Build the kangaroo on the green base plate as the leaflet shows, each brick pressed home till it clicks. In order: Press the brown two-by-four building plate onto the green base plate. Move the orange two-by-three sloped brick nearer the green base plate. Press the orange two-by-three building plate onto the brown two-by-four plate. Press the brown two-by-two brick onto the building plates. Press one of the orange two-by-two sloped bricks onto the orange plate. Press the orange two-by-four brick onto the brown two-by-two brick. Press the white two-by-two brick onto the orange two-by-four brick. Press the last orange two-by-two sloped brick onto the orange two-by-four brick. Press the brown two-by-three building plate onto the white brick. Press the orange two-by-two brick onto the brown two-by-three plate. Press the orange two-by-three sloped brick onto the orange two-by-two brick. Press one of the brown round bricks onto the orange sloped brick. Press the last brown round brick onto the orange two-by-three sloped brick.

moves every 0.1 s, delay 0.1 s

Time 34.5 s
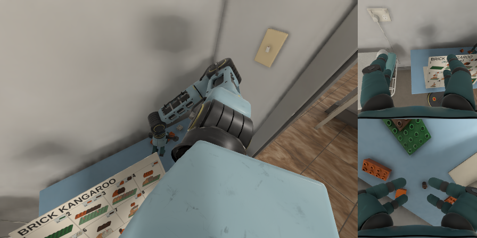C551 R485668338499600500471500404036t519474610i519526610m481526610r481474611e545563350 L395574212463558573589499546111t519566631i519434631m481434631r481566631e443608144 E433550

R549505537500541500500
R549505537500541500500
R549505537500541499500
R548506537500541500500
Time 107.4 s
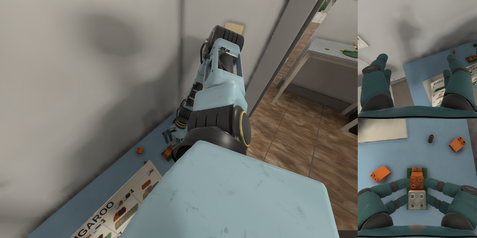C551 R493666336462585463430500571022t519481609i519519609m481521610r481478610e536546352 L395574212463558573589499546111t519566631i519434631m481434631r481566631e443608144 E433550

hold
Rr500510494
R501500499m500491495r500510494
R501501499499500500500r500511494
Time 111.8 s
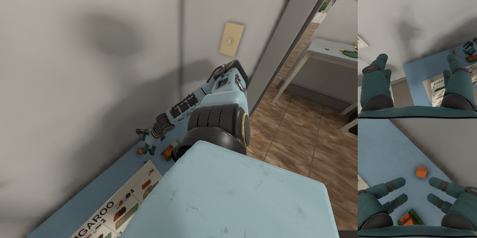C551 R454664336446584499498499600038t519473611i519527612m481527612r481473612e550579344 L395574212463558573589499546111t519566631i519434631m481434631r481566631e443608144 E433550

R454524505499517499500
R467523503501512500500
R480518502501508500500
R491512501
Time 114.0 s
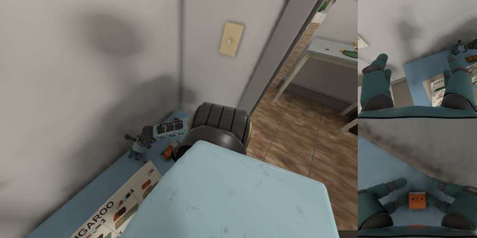C551 R440681338448585508516500599030t519476609i519522610m481522610r481478610e540605331 L395574212463558573589499546111t519566631i519434631m481434631r481566631e443608144 E433550

Rt500505500m500500499r500500499
Rt500501499i500498499m500497498r500503498
Rt500503498i500494497m500491496r500508496
Rt500505496i500490494m500487493r500513493
Rt500506496i500490493m500486492r500513492
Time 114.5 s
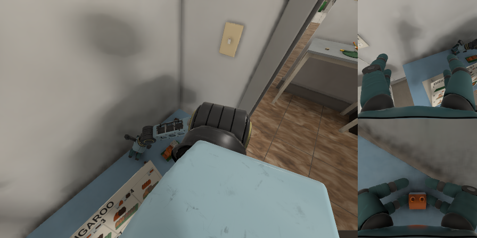C551 R440681338448585508516500599022t519480608i519518608m481521609r481478609e540605331 L395574212463558573589499546111t519566631i519434631m481434631r481566631e443608144 E433550

Rt500503498i500494496m500488493r500512493
Rt500498502i500507504m500498500r500502500
hold
Rt500498502r500503500
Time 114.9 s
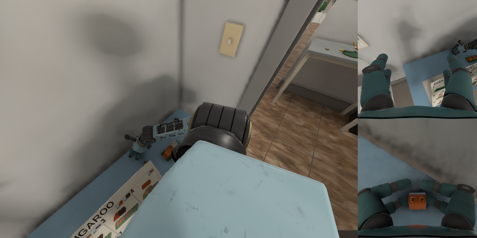C551 R440681338448585508516500599016t519482608i519514606m481522610r481478610e540605331 L395574212463558573589499546111t519566631i519434631m481434631r481566631e443608144 E433550

Rm500496498r500504499
R502497498
R503491496m500495498r500505498
R506485494500496500500
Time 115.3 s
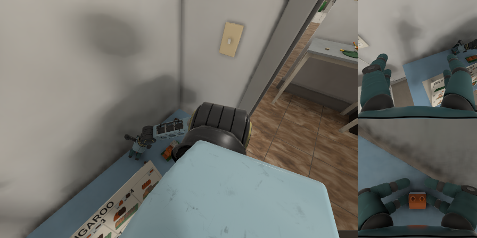C551 R441681338448585508516500599023t519481609i519519609m481522610r481478611e541605332 L395574212463558573589499546111t519566631i519434631m481434631r481566631e443608144 E433550

R509481493500489499500m500494497r500506497
R514479493500479498500
R521480493500470497500
R526481495500464497500m500493496r500507496
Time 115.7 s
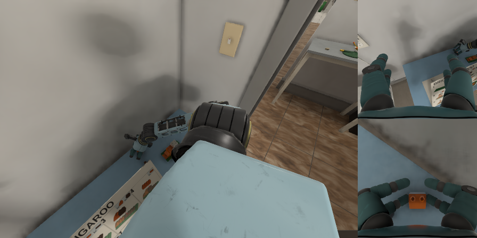C551 R444674335448586501500499600023t519481609i519519609m481522610r481478610e543595339 L395574212463558573589499546111t519566631i519434631m481434631r481566631e443608144 E433550

R528484497500461496500
R529487498500460496500m500492496
R529489499501459496500r500508495
R527491500501459497500m500492496
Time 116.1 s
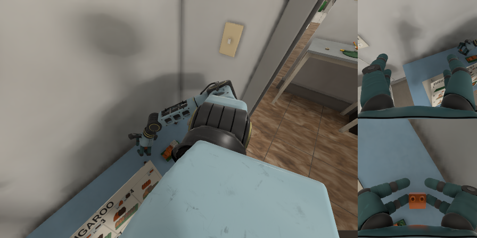C551 R454669333457588480456499590023t519481609i519519609m481521610r481479610e544581346 L395574212463558573589499546111t519566631i519434631m481434631r481566631e443608144 E433550

R526492500501458497500
R524493500501458497500m500491495r500509495
R523494501501458498500
R522494501501459498500
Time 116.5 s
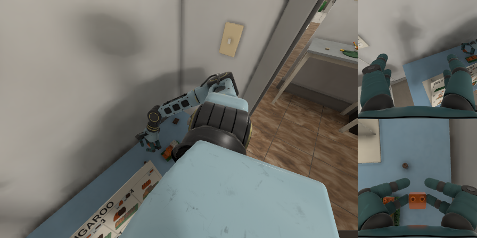C551 R463667333474590465418499558023t519481609i519519609m481521610r481479610e543579347 L395574212463558573589499546111t519566631i519434631m481434631r481566631e443608144 E433550

R520494501501459499500m500490495
R519494502501459499500r500510494
R518495502501459499500m500489494
R518495502501459499500
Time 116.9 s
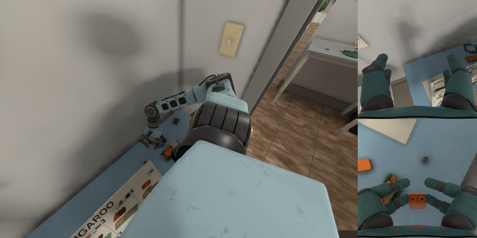C551 R470665334494591458401499512023t519481609i519519609m481521610r481479610e541581347 L395574212463558573589499546111t519566631i519434631m481434631r481566631e443608144 E433550

R517495502501458499500
R516495502500458499500r500511494
R516495502499459499500m500488493
R515495502499459499500
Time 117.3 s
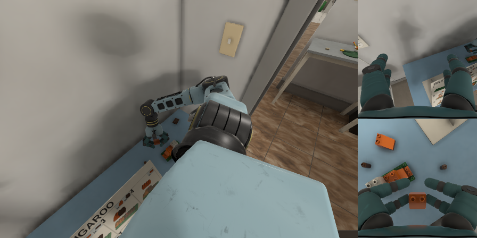C551 R477664335515591461407500464023t519481609i519519609m481521610r481479610e538583347 L395574212463558573589499547111t519566631i519434631m481434631r481566631e443608144 E433550

R515495502499459499500
R515495502499459498500r500512493
R515494502499459497500m500487492
R515494502499459497500
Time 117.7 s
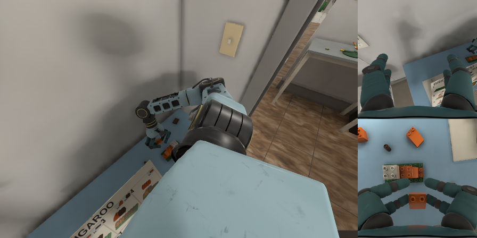C551 R482662336533590472435500424023t519481609i519519609m481521610r481479610e535584347 L395574212463558573589499547111t519566631i519434631m481434631r481566631e443608144 E433550

R515494502499459497500r500513493
R516494502499459496500
R516494502499460496500m500486492
R516495502500460496500
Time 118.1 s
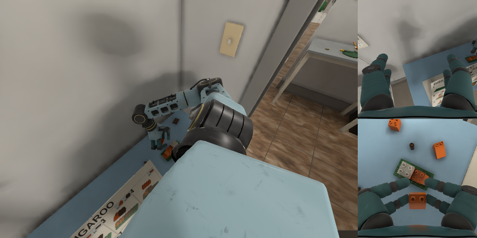C551 R488660337545589491480500402023t519481609i519519609m481521610r481479610e534584347 L395574212463558573589499547111t519566631i519434631m481434631r481566631e443608144 E433550

R516496502500460496500r500514492
R515497502501460496500
R514498502501460496500
R513501501501461496500m500485491
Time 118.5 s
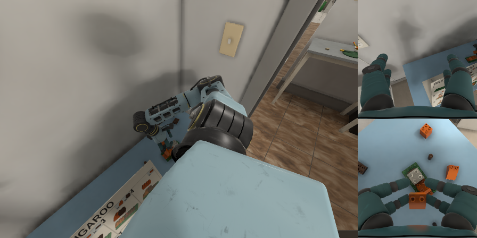C551 R493659339548587514528500404023t519481609i519519609m481521610r481479610e536582348 L395574212463558573589499546111t519566631i519434631m481434631r481566631e443608144 E433550

R511504501501465497500r500515491
R508507500501471498500
R505507499501479499500
R503506499501487500500
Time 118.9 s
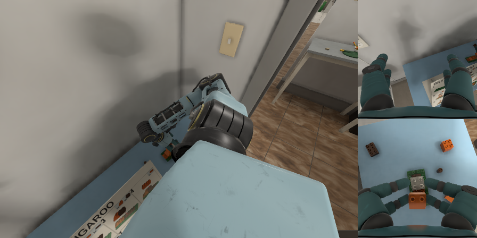C551 R496660340541585534564500423023t519481609i519519609m481521610r481479610e537581348 L395574212463558573589499546111t519566631i519434631m481434631r481566631e443608144 E433550

Rr500516490
Rm500484490
hold
hold
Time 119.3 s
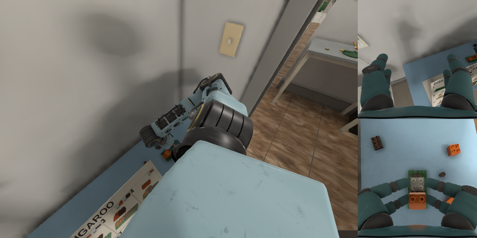C551 R496662340538585537570500429023t519481609i519519609m481521610r481479610e538581348 L395574212463558573589499546111t519566631i519434631m481434631r481566631e443608144 E433550

R500506500499500501500r500517490
R500512500498500501500
R501514500
R502512500m500483489
R502509500r500517489
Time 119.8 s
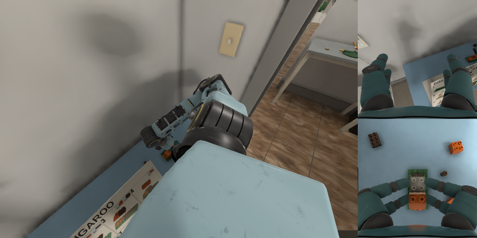C551 R496665340537585536570500428023t519481609i519519609m481521610r481479610e538583347 L395574212463558573589499546111t519566631i519434631m481434631r481566631e443608144 E433550

R502507500
R501505500r500518489
R501504499
R501505499m500482488r500518488
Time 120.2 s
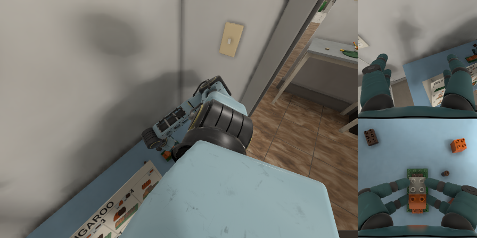C551 R497668340537586536570500428023t519481609i519519609m481521610r481479610e537583347 L395574212463558573589499546111t519566631i519434631m481434631r481566631e443608144 E433550

R501507500
R501509500
R502509500
Rr500518488
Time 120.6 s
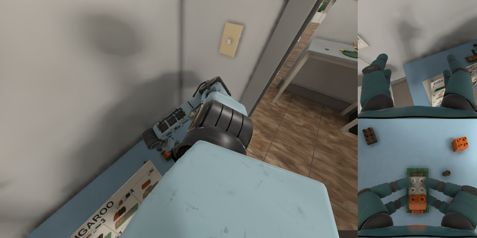C551 R496669341537586536570500428023t519481609i519519609m481521609r481480609e537584347 L394574212463558573589499546111t519566631i519434631m481434631r481566631e443608144 E433550

hold
Rm500482489
Rr500519489
Rm500481489
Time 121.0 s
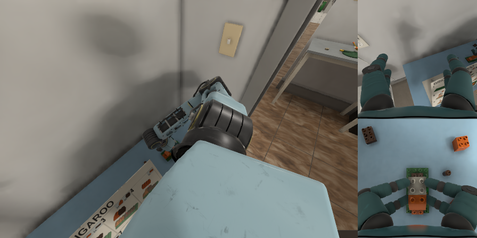C551 R496670341536586535570500428023t519481609i519519609m481520608r481479608e537584347 L394574212463558573589499546111t519566631i519434631m481434631r481566631e443608145 E433550

Rt500494501i500506501m500487492r500514492
R501503500500500499500t500492503i500508503m500489495r500512495
R501500499500500500500m500490496r500511496
Rm500490497r500510497
R501500499m500491497r500510497
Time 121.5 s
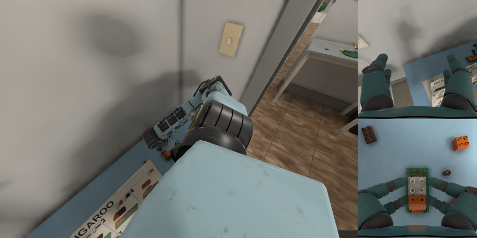C551 R497669340536587535570500428038t519473612i519527611m481521609r481479609e538583347 L395574212463558573589499546111t519566631i519434631m481434631r481566631e443608144 E433550

Rm500492498r500509498
Rm500493498r500508498
Rm500494499r500506498
Rm500495499r500505498
Rm500496499r500504499
Rm500497499r500503499
Rm500499500r500503499
Rr500502500
Rm500501500r500501500
Rm500501500r500499500
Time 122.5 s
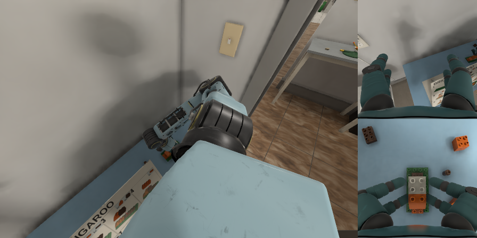C551 R497669340536586535570500428038t519473612i519527612m481522611r481478611e538583347 L395574212463558573589499546111t519566631i519434631m481434631r481566631e443608144 E433550

Rm500502500
Rm500502501r500498500
Rm500503501
R501499500t500501499i500499499m500502500r500498500
R501493500r500498500
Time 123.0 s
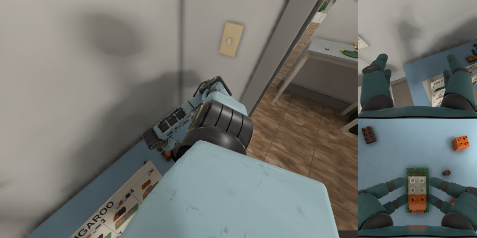C551 R497669340536586535570500428038t519473612i519527612m481525611r481476611e538583347 L395574212463558573589499546111t519566631i519434631m481434631r481566631e443608144 E433550

R500486501m500501499
R500479504500504501500
R500476509499509501500r500499500
R501478516498518503500
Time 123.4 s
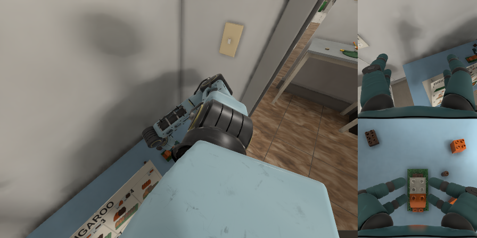C551 R497664341537586534568500427036t519474611i519526611m481526611r481474611e539579348 L395574212463558573589499546111t519566631i519434631m481434631r481566631e443608144 E433550

R501483521497527504500
R502489526497534506500
R501494529497539507500
R502499530498541507500
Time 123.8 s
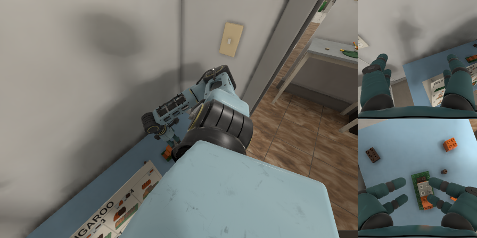C551 R497659348541589519541501409036t519474611i519526611m481526610r481474611e541572350 L395574212463558573589499546111t519566631i519434631m481434631r481566631e443608144 E433550

R501502531498541508500
R502504530499541508500
R502505530501541509500
R503506529502541508500
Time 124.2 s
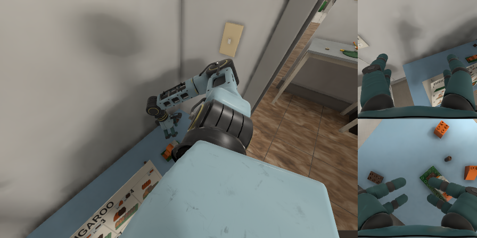C551 R497660358536593497492500400036t519474611i519526611m481526610r481474611e542568350 L395574212463558573589499546111t519566631i519434631m481434631r481566631e443608144 E433550

R503506529503541508500
R503507528504540508500
R503508527505540507500
R503509527506541506500
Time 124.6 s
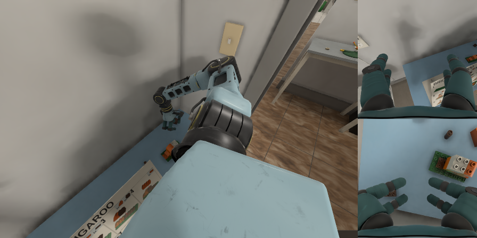C551 R498663368523596485445500416036t519474611i519526611m481526610r481474611e543566350 L395574212463558573589499546111t519566631i519434631m481434631r481566631e443608144 E433550

R502510527507541506500
R502510527507541505500
R503511526508540504500
R503512526508540503500
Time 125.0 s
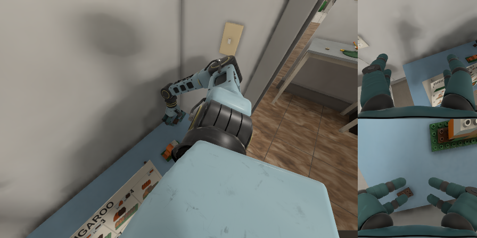C551 R498667378509598484412500453036t519474611i519526611m481526610r481474611e543567350 L395574212463558573589499546111t519566631i519434631m481434631r481566631e443608144 E433550

R502514525509541503500
R502515525509541502500
R502515524509540501500
R501515521508537500500
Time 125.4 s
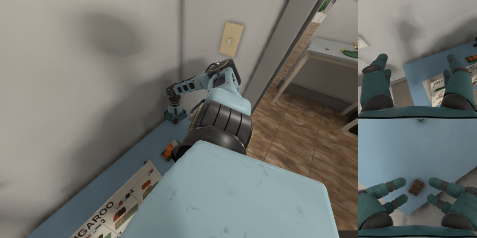C551 R499672387500600491400500501036t519474611i519526611m481526610r481474611e542571349 L395574212463558573589499546111t519566631i519434631m481434631r481566631e443608144 E433550

R501514516507533499500
R500512510505525499500
R500509506504516499500
R501505503503508499500
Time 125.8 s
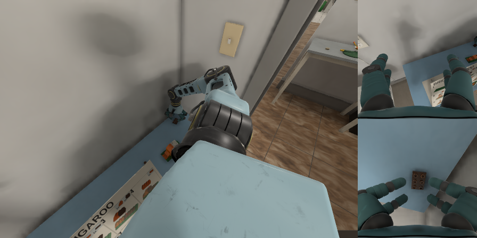C551 R499677393499600498407500538036t519474611i519526611m481526610r481474611e540576349 L395574212463558573589499546111t519566631i519434631m481434631r481566631e443608144 E433550

hold
hold
hold
R500504498500500500500
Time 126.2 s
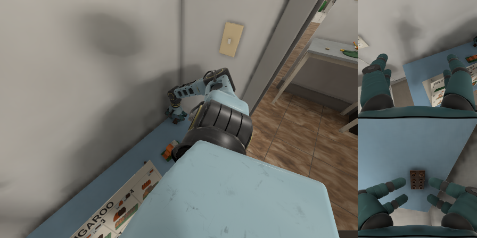C551 R499678394500600500409500542036t519474611i519526611m481526610r481474611e540576349 L395574212463558573589499546111t519566631i519434631m481434631r481566631e443608144 E433550

R499509496500501500500
R499514497
R500517498
R501515499
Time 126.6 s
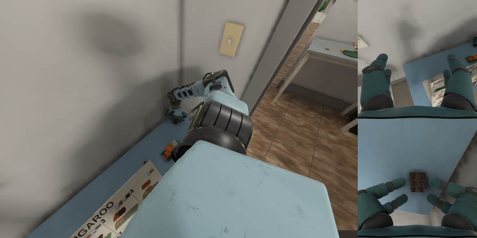C551 R498682393500600500410500543036t519474611i519526611m481526610r481474611e539580348 L395574212463558573589499546111t519566631i519434631m481434631r481566631e443608144 E433550

R500512498
hold
R500503499
hold
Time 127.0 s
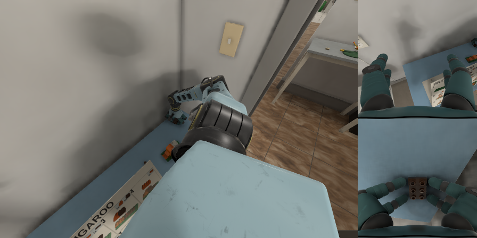C551 R498685393500600500410500543036t519474610i519526610m481526610r481474611e537583347 L395574212463558573589499546111t519566631i519434631m481434631r481566631e443608144 E433550

hold
hold
R501499499t500504499i500496499m500496499r500504499
R501497499
hold
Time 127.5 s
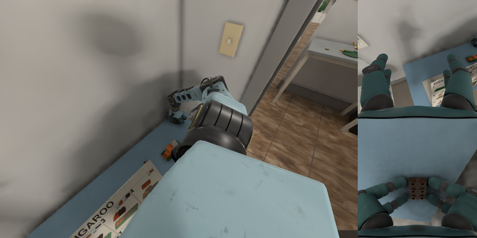C551 R498685393500600500410500543033t519476610i519525610m481525610r481475610e537582347 L394574212463558573589499546111t519566631i519434631m481434631r481566631e443608144 E433550

Rt500506499i500494499m500494499r500504499
Rr500506499
R500499499t500505500i500495500m500495500
Rt500499500i500500499m500495500r500505500
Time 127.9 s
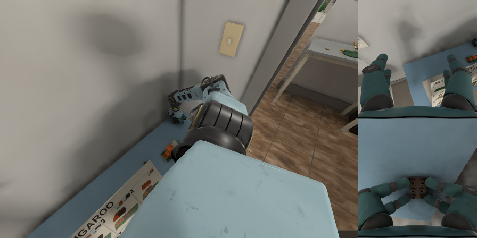C551 R499684393500600500410500543022t519481609i519519609m481519609r481480609e538582347 L395574212463558573589499546111t519566631i519434631m481434631r481566631e443608144 E433550

Rt500501500i500499500m500499500r500501500
Rt500503498i500495497m500496497r500504497
hold
Rm500496497r500505497
Rt500504498m500495497
Ri500494497m500494497r500506497
hold
Rt500505497i500493496m500493496r500507496
hold
R500499499t500506497i500492495m500492495r500509495
R500497499
R501492498t500507496i500490494m500490494r500510494
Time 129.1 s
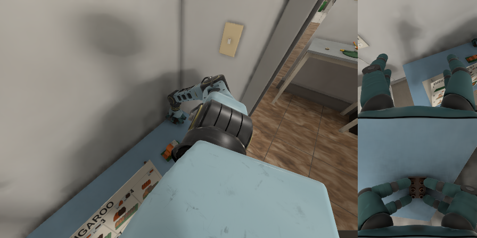C551 R498684393500600500410500543020t519482609i519518609m481518609r481482609e538582347 L395574212463558573589499546111t519566631i519434631m481434631r481566631e443608144 E433550

R501485497
R501476492i500489493m500489493r500511493
R500469485
R500468478500501500500t500508495i500488492m500488492r500512492
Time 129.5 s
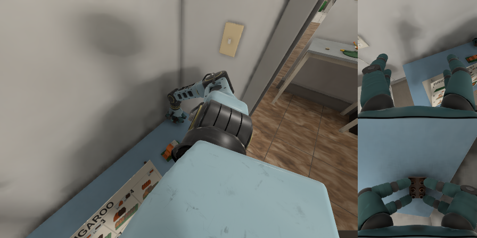C551 R499679392500600501410500543020t519482609i519518609m481518609r481482609e542574349 L395574212463558573589499546111t519566631i519434631m481434631r481566631e443608144 E433550

R501470471499503500500
R501475466499505500500t500509494i500487491m500487491r500513491
R501478464499507500500
R501481462499508500500t500510493i500485490m500485490r500515490
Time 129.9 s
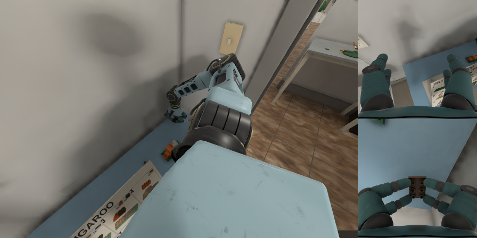C551 R499669382500600501411500547020t519482609i519518609m481518609r481482609e545560350 L395574212463558573589499547111t519566631i519434631m481434631r481566631e443608144 E433550

R501483461499508500500
R501485460499509500500e505475497
R500486459499509501500t500511492i500484488m500484488r500516488e506480496
R500488459499510501500e503483497
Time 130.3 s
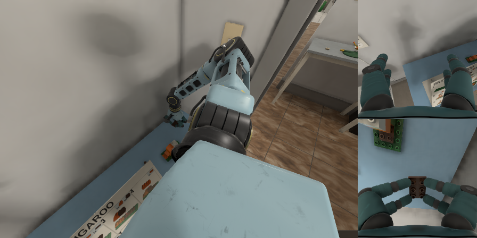C551 R499663369500600501417500555020t519482609i519518609m481518609r481482609e547551349 L395574212463558573589499547111t519566631i519434631m481434631r481566631e443608144 E433550

R501490459499510500500i500483487m500482487r500517488e503485497
R501493458499510500500
R501496458499510500500
R501500459499509500500
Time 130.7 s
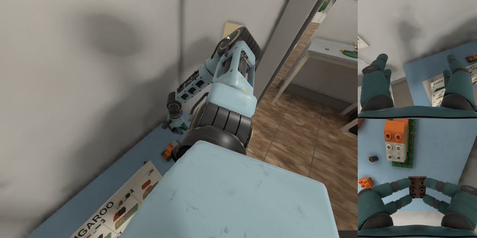C551 R499660355500600501424499565020t519482609i519518609m481518609r481482609e547546348 L395574212463558573589499547111t519566631i519434631m481434631r481566631e443608144 E433550

R501506462499508500500
R500511471500506500500
R500514482500503500500
R500511491
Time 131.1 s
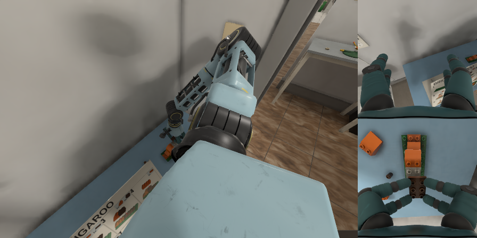C551 R499662343500600500430500572020t519482609i519518609m481518609r481482609e547549349 L395574212463558573589499546111t519566631i519434631m481434631r481566631e443608144 E433550

hold
R501501498
hold
hold
R501501499
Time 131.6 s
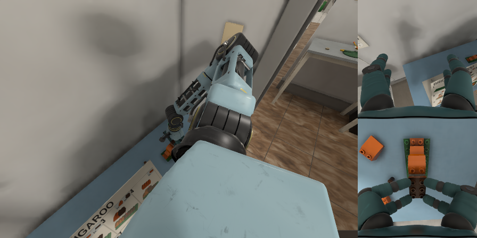C551 R499665342500600500430500572020t519482609i519518609m481518609r481482609e547551349 L395574212463558573589499546111t519566631i519434631m481434631r481566631e443608144 E433550

R501502499501499500500
R501503499
R501503499
R501504499
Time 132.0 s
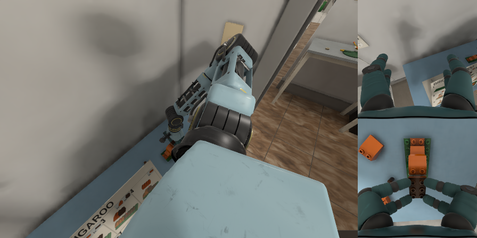C551 R499666342500600501430500571020t519482609i519518609m481518609r481482609e547552349 L395574212463558573589499546111t519566631i519434631m481434631r481566631e443608144 E433550

R500506499
R500508499
R500509500
R501507500
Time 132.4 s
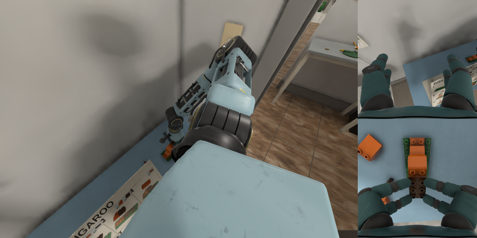C551 R498667342500600501430499571020t519482608i519518608m481518609r481482609e547553350 L394574212463558573589499546111t519566631i519434631m481434631r481566631e443608144 E433550

R501507500
hold
hold
R501502499500500500500t500509495i500486492m500486491r500513491
R501498499t500503498i500495497m500495497r500505497
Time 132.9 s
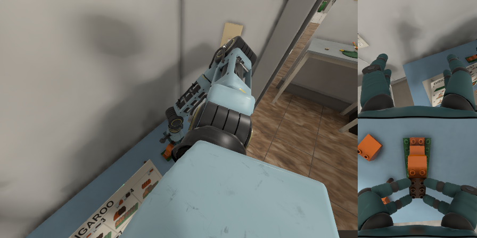C551 R499667342500600502430499571020t519482608i519518608m481518609r481482609e547553350 L394574212463558573589499546111t519566631i519434631m481434631r481566631e443608145 E433550

R501496499t500499500i500501500m500501500r500499500
Rt500497500i500503500m500504500r500496500
R500496499t500495500i500506500m500506500r500494500
R500497499t500493502i500507502m500508502r500492502
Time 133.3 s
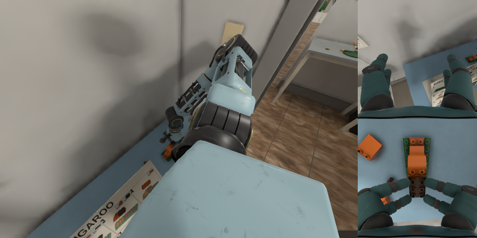C551 R499666342500600501430499571025t519479608i519521609m481521609r481479609e547552349 L395574212463558573589499546111t519566631i519434631m481434631r481566631e443608144 E433550

hold
Rm500503501r500497501
hold
hold
hold
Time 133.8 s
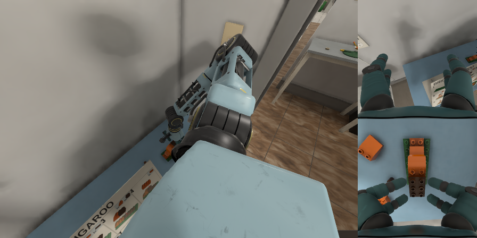C551 R499665342500600501430499571035t519474610i519526610m481526611r481474610e547552349 L395574212463558573589499546111t519566631i519434631m481434631r481566631e443608144 E433550

R501493499t500498501i500502501m500501501r500499501
R503487499
R507479498499496501500
R513477498498490502500
R521483496496480503500
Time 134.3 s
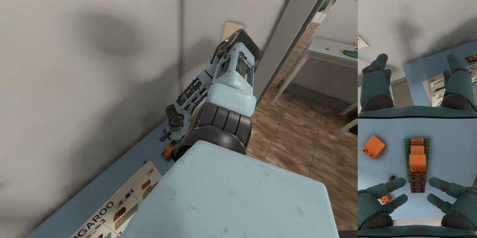C551 R500661341499600501428499569037t519473611i519527611m481527611r481473611e548544348 L395574212463558573589499546111t519566631i519434631m481434631r481566631e443608144 E433550

R529493496494472503500
R535504495493465503500
R537510495492462503500
R538513495491461503500
